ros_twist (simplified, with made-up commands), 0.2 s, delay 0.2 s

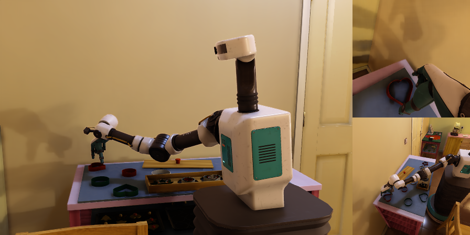R 496 -727 58, 0 0 -100, 42 -91 0, 63, tips 15 -6 124, 15 100 126, 6 44 74, -10 40 66, -22 39 60. Base. Camera 484 957 532, -23 -96 -16, -97 23 0

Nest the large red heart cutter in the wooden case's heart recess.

twist: {linear: {x: 0.003, y: -0.004, z: -0.056}, angular: {x: 0.03, y: -0.01, z: 0.00}}
gripper: {position: 0.063}
thumb: {thumb_x: 0.000, thumb_y: 0.000, thumb_z: 0.000}
index: {index_x: 0.000, index_y: 0.000, index_z: 0.000}
middle: {middle_x: 0.000, middle_y: 0.000, middle_z: 0.000}
ring: {ring_x: 0.000, ring_y: 0.000, ring_z: 0.000}
little: {little_x: 0.000, little_y: 0.000, little_z: 0.000}
cmd_vel: {linear: {x: 0.000, y: 0.000}, angular: {z: 0.00}}
